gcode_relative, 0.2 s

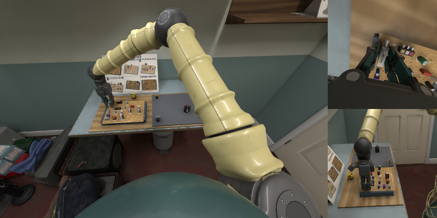R 830 53 66, -1 0 -100, -36 -93 0, 23. Camera 124 -34 628, 63 -29 -72, -42 -91 0

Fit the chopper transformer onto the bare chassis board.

G91 G1 X0.1 Y0.0 Z26.6
